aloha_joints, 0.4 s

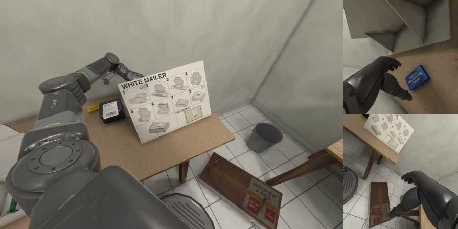R joints 62 101 -55 124 121 -55 -38, 336 -332 982, 4 6 -100, 57 82 8, 96, tips 15 -12 123, 21 106 124, 4 107 125, -12 107 122, -28 104 102. L joints 71 72 -72 48 129 -77 -118, 478 582 859, 34 7 -94, -20 98 0, 89, tips 15 6 125, 21 -99 126, 4 -98 125, -13 -99 122, -28 -99 105. Torso joints 255. Base. Head 35 46. Camera 92 47 1340, 51 40 -76, 58 -81 -4
[1.231, 1.259, -1.251, 0.842, 2.258, -1.335, -2.058, 0.93, 0.015, 0.006, 0.125, 0.021, -0.099, 0.126, 0.004, -0.098, 0.125, -0.013, -0.099, 0.122, -0.028, -0.099, 0.105, 1.086, 1.761, -0.953, 2.163, 2.113, -0.965, -0.662, 1.00, 0.015, -0.012, 0.123, 0.021, 0.106, 0.124, 0.004, 0.107, 0.125, -0.012, 0.107, 0.122, -0.028, 0.104, 0.102, 0.255, 0.000, 0.000, 0.000, 0.618, 0.801]

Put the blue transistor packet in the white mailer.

[1.127, 1.212, -1.234, 0.778, 2.302, -1.286, -2.144, 0.93, 0.015, 0.005, 0.125, 0.021, -0.098, 0.126, 0.004, -0.098, 0.126, -0.013, -0.099, 0.122, -0.028, -0.099, 0.105, 1.086, 1.761, -0.953, 2.163, 2.114, -0.965, -0.663, 1.00, 0.015, -0.012, 0.123, 0.021, 0.106, 0.124, 0.004, 0.107, 0.125, -0.012, 0.107, 0.122, -0.028, 0.104, 0.102, 0.255, 0.000, 0.000, 0.000, 0.616, 0.801]
